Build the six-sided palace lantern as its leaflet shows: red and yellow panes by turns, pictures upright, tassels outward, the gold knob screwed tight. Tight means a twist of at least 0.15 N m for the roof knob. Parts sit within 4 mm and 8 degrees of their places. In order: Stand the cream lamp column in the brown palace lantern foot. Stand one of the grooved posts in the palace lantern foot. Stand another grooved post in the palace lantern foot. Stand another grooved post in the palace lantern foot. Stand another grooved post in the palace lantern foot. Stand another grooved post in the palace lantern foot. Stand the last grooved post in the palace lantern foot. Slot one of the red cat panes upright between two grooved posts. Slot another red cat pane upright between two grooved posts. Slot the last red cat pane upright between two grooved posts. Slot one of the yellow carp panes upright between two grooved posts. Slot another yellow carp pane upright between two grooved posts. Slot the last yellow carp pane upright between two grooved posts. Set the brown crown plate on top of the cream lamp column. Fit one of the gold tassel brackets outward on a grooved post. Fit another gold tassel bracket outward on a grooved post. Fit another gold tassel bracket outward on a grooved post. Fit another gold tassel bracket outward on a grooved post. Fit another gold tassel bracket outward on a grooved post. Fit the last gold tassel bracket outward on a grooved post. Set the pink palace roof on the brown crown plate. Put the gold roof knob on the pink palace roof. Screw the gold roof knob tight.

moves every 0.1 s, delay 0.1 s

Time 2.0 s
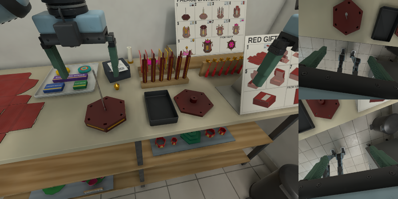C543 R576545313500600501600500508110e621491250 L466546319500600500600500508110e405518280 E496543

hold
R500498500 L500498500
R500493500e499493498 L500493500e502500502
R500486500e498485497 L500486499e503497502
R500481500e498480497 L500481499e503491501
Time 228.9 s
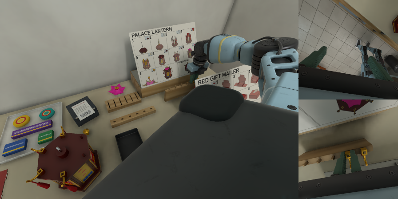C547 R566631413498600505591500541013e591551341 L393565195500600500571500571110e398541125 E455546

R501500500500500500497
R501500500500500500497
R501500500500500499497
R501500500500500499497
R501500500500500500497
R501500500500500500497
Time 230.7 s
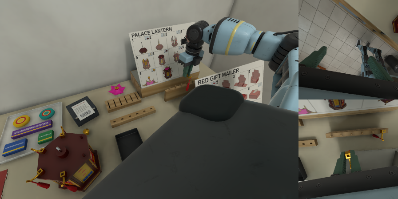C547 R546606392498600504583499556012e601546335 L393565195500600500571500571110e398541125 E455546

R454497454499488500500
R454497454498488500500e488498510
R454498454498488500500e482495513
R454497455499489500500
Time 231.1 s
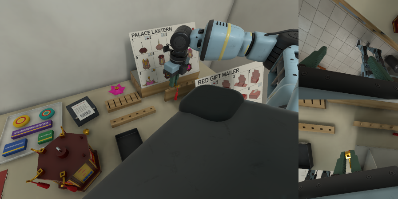C547 R526604372498600503571499570012e598545337 L393565195500600500571500571110e398541125 E455546

R454498455499489500500
R455498455499488500500
R455497455499488500500
R455497455499488500500
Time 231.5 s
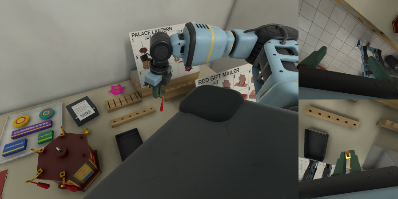C547 R506603352498600502558499582012e586544344 L393565195500600500571500571110e398541125 E455546

R455497455499488500500e451495515
R455497455499489500500e446493512
R455497456500489500500e443495509
R456498456500488500500e439497504
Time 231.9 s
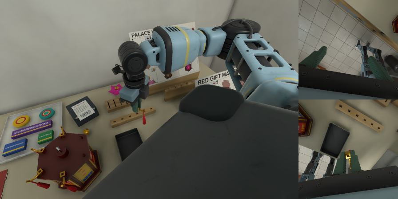C547 R485602332498600501542500591012e564542351 L393565195500600500571500571110e398541125 E455546

R456497456499488500500e440497500
R455496456499489500500e438497494
R455497456500489500500e438498489
R456497457500489500500e441498485
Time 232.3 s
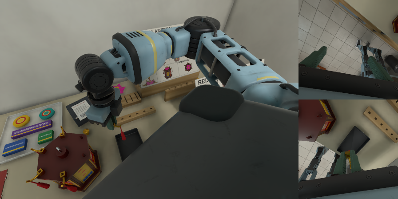C547 R466600312499600500526500597012e536541351 L393565195500600500571500571110e398541125 E455546

R460498460499489500500e447499482
R468501468499491501500
R477504477500494501500
R488511488
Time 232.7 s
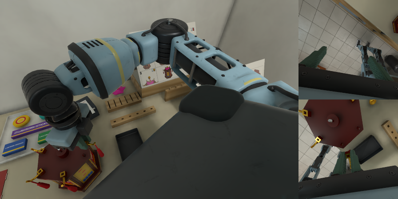C547 R450600296499600500511500599012e514540343 L393565195500600500571500571110e398541125 E455546

R496513496500499500500
R499509500
hold
hold
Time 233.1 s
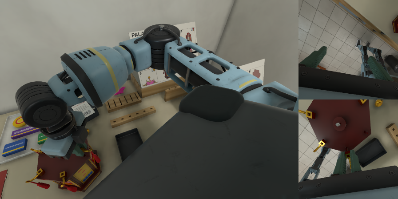C547 R448604293499600500509500600012e509543341 L393565195500600500571500571110e398541125 E455546

hold
R500501500
R499503499
R498504498
R498505498
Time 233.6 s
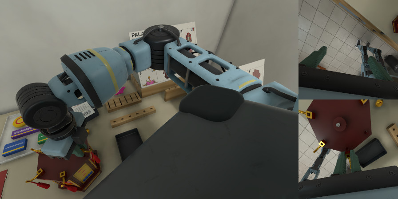C547 R447605293499600500509500600012e509543341 L393565195500600500571500571110e398541125 E455546

R499505498
R500505499
R500506500
R500506500
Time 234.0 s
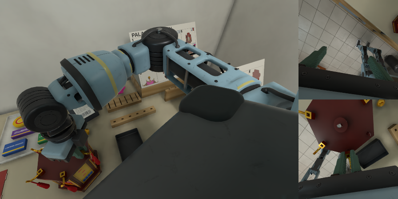C547 R447607293499600500509500600012e508545340 L393565195500600500571500571110e398541125 E455546

R500506500
R500505500
R500505500
R500505500
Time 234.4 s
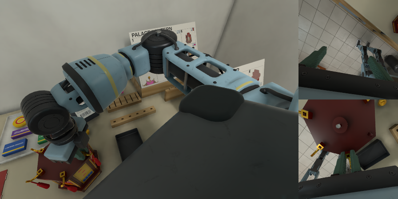C547 R447610293499600500509500600012e508546340 L393565195500600500571500571110e398541125 E455546

R500506500
R500505500
R500504500
hold
R500500500
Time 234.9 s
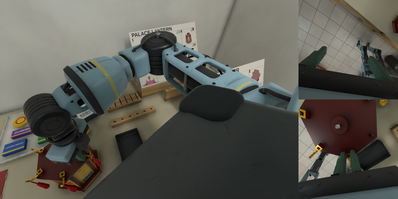C547 R447611293499600500509500600012e507547340 L393565195500600500571500571110e398541125 E455546

hold
hold
hold
hold
hold
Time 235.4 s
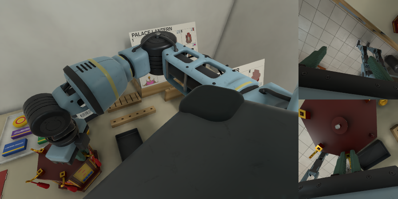C547 R447611293499600500509500600012e508547340 L393565195500600500571500571110e398541125 E455546

R500500500500500500515
hold
hold
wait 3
R500494500
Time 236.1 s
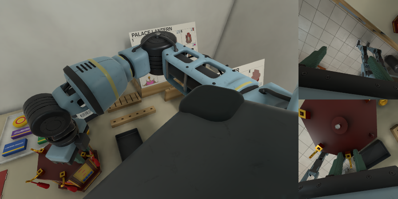C547 R447611293499600500509500600027e508547340 L393565195500600500571500571110e398541125 E455546

R501486501
R503478503500501500500
R508476507500502500500
R517483516500504500500
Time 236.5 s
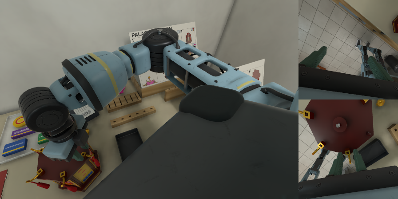C547 R448606293499600500510500599027e509545341 L393565195500600500571500571110e398541125 E455546

R527493526500506500500
R536500535500508500500e547498519
R541503540500509500500e555499518
R543505541500510500500e559502515
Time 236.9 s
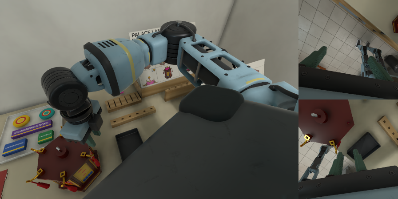C547 R459601304499600500519500598027e523542347 L393565195500600500571500571110e398541125 E455546

R544506541500510500500e561504510
R544505541500510500500e561503505
R543505541500510500500e560502500
R543506541500511500500e558503495
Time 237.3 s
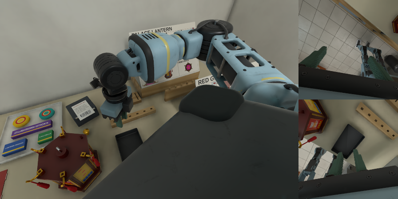C547 R478603323498600500533501594027e550543352 L393565195500600500571500571110e398541125 E455546

R543505542500511500500e555502491
R544506542500510500500
R543505542500510500500
R543504542500510500500
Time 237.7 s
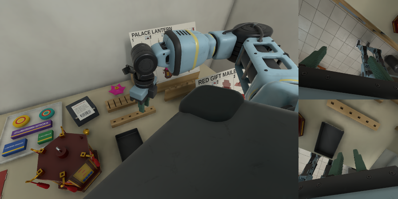C547 R497606341497600500548501588027e575544348 L393565195500600500571500571110e398541125 E455546

R543505542500510499500
R543506542501510499500
R543506542501510500500
R543505542500510500500
